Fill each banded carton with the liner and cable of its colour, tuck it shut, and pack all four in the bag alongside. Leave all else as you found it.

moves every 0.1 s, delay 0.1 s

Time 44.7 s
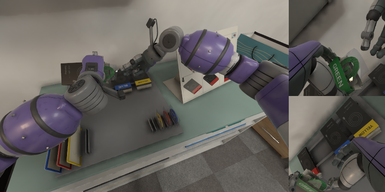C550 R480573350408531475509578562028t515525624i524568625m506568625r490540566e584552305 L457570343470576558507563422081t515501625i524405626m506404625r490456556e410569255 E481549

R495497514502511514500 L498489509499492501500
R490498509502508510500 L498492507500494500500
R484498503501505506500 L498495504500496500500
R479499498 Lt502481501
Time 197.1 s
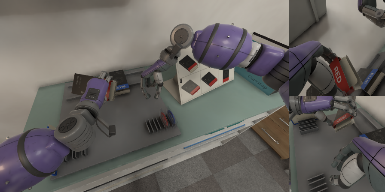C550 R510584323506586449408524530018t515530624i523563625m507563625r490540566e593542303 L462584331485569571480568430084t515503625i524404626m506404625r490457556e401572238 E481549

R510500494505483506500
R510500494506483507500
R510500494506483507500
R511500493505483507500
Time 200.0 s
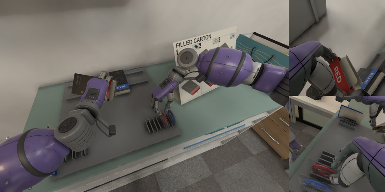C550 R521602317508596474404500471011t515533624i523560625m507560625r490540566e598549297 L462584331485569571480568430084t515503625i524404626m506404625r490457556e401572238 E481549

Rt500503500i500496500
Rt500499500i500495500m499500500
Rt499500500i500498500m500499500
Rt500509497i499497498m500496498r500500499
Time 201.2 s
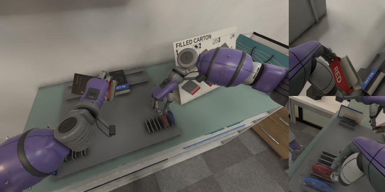C550 R521602317508596474404500471004t515537624i523556625m506556625r490540560e598549297 L462584331485569571480568430084t515503625i524404626m506404625r490457556e401572238 E481549

R500497500 Lt500483501i499511501m500508500
R500490500 Lt500482501
R500483500t502517494m499491496r500501499
R500474500 Lr500500499
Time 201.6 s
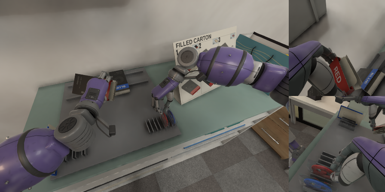C550 R521600317508596474404500471004t515537624i524556625m507556625r490541557e598548297 L462584331485569571480568430082t514502625i523405626m506405626r490457556e401572238 E481549

R499467500499501499500r500501499e502486503
R498466501499504498500r499501499e502484503
R498470501498506497500
R497479502497510496500
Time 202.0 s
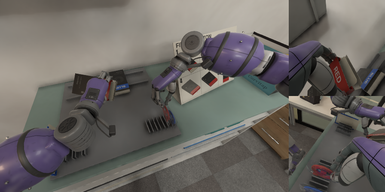C550 R521587318509596473404501474004t515537624i524555625m506556625r490542556e599543298 L462584331485569571480568430082t514502625i523405626m506405626r490457556e401572238 E481549

R495488503496513494500
R494494504496515493500
R494498503496516493500
R494499503496517493500
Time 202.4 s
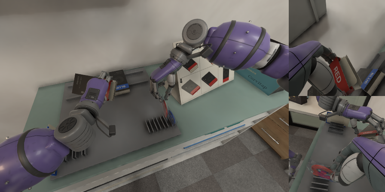C550 R519581318511594467401508491004t515537624i524555625m506556625r489543556e598540299 L462584331485569571480568430082t514502625i523405626m506405626r490457556e401572238 E481549

R494499503496517493500
R494499503496517493500
R494499504496517493500
R494498504496516493500
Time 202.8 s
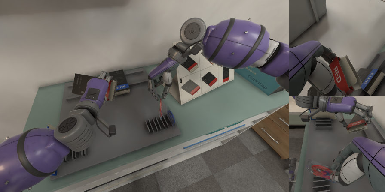C550 R516581319511590458403519515004t515537624i524555625m506556625r489543556e597540300 L462584331485569571480568430082t514502625i523405626m506405626r490457556e400572238 E481549

R494498503496517492500
R495499503496517492500
R495499503496517493500
R495499503496517493500e494494505
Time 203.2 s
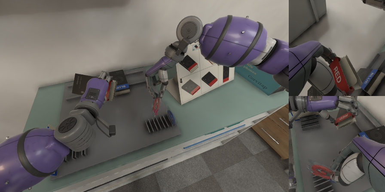C550 R514580321510586450412531537004t515537624i524555625m506555625r489543556e596539302 L462584331485569571480568430082t514502625i523405626m506405626r490457556e401572238 E481549

R494499503496517492500e494494505
R494499503496516493500e494495505
R495499503496517493500
R495499503496517492500
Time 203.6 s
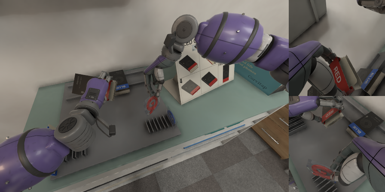C550 R511579322505582442428543554004t515537624i524555625m506555625r489543556e593537303 L462584331485569571480568430082t514502625i523405626m506405626r490457556e401572238 E481549

R495498503496517492500
R495499503495517493500
R495499503495517493500
R495499503496517492500
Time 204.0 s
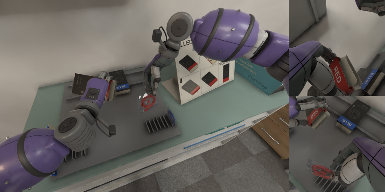C550 R509578323499577436449554567004t515537624i524555625m506555625r489543556e591535305 L462583331485569571480568430082t514502625i523405626m506405626r490457556e401572238 E481549

R495498503496516492500
R495498503496516493500
R495499503496516493500
R495499503496517492500
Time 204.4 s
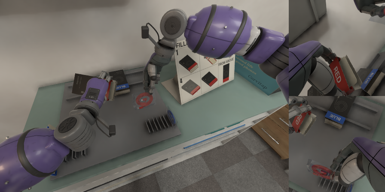C550 R507578324491573433472563573004t515537624i524555625m506555625r489543556e587534308 L462584331485569571480568430082t514502625i523405626m506405626r490457556e401572238 E481549

R495499503496517492500
R495499502496517492500e491493505
R495499502496516493500
R495498503496516493500
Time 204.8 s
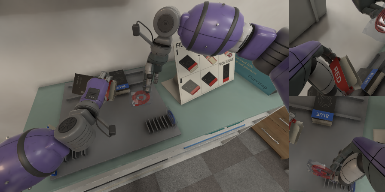C550 R504577325482571432498569572004t515537624i524555625m506555625r489543556e583533310 L462584331485569571480568430082t514502625i523405626m506405626r490457556e401572238 E481549

R493499503496515493500
R489499503497513494500
R485499504498510496500
R484499504498506497500
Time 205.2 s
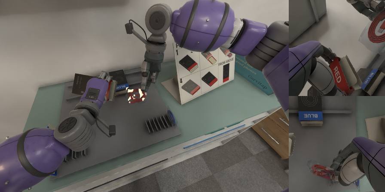C550 R500577326474569433521572566004t515537624i524555625m506555625r489543556e578531312 L462584331485569571480568430082t514502625i523405626m506405626r490457556e400572238 E481549

R483499504
R486500503500501500500
R490500503
hold
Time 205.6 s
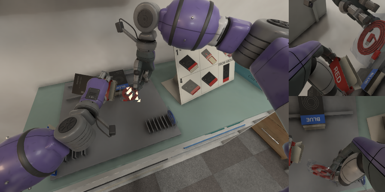C550 R494576328472569433527573563004t515537624i524555625m506555625r489543556e571531315 L462584331485569571480568430082t514502625i523405626m506405626r490457556e401572238 E481549

Rt501517494m500492497
hold
hold
R496500501499500500500 Lt501483501i500511501
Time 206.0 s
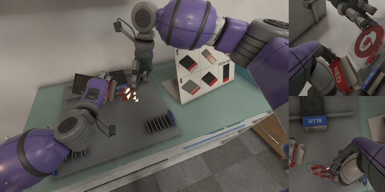C550 R493576328471569433527573563004t515537624i524555625m507556626r489543556e570531315 L462583331485569571480568430082t514502625i523405626m506405626r490457556e400572238 E481549

R493500502
R491501503499501500500
R491503504499501501500
R492504505
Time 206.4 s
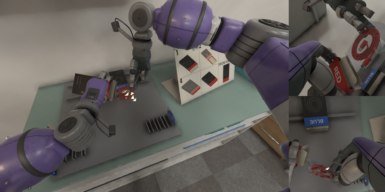C550 R490576329471568433527573562004t515537624i524555625m507556626r489543556e567531316 L462584331485569571480568430082t514502625i524406626m506405626r490457556e401572238 E481549

R493503505
R493502504500499501500
R493501504
R495499505500499501500m499491495
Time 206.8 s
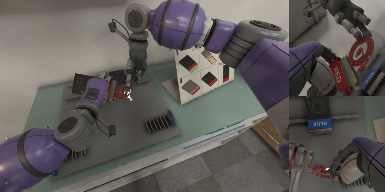C550 R487578331470567432526574562004t515537624i524555625m507556626r489543556e564532316 L462584331485569571480568430082t514502625i524406626m506405626r490457556e401572238 E481549

R497497505500500502500
R500498503501501503500
R501501500501503505500
R501503498502505507500
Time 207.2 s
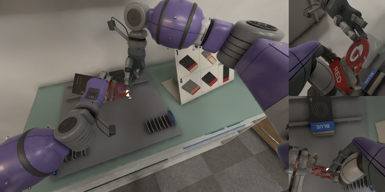C550 R486577333469566432524575562004t515537624i524555625m507555625r489543556e563532317 L462584331485569571480568430082t514502625i524406626m506405626r490457556e401572238 E481549

R500504497502506508500 Lt502483501
R499504497502506507500
R497504498501504506500e510502497
R494503499501502505500
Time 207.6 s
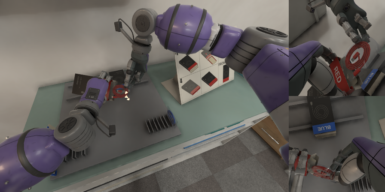C550 R485579332457564437521575562004t515537624i524555625m507555625r489543556e569535315 L462583331485569571480568430082t515502625i524406626m506405626r490457556e400572238 E481549

R491502501501500503500
R487502502500499502500
R484501503500499501500
R486501503
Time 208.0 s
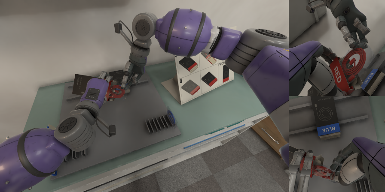C550 R481580332453563438517576563004t515537624i524555625m507555625r489543556e568536315 L462584331485569571480568430082t515502625i524406626m506405626r490457556e400572238 E481549

R490500502
R495500501
hold
hold
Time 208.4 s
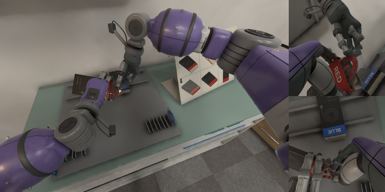C550 R477580333454563437517576563004t515537624i524555625m507555625r489543556e564536316 L462584331485569571480568430082t515502625i524406626m506405626r490457556e401572238 E481549

hold
R500500500500499500500
Rt502515494i498493497m499492496 Lt500483501
Rt501507498i499497499m499497499
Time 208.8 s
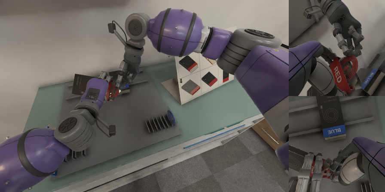C550 R477580333454563437517576563004t515537624i524555625m507555625r489543556e564536316 L462584331485569571480568430082t515502625i524406626m506405626r490457556e401572238 E481549

Rt500499500i501500500m500501500
Ri500501500
Rt500499500i500502500m500502500
Rt500498500i500502500m500502500
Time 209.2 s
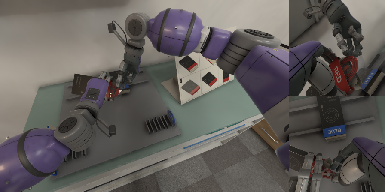C550 R477580333454563437516576563007t516535624i524556625m507557625r489543556e564536316 L462584331485569571480568430082t515502625i524406626m506405626r490457556e401572238 E481549

Rt500496500i500504500m500504500
Rt500494500i500509500m500507500r500498504
Ri500510500r501499505
Ri500508500m499504500r501499505
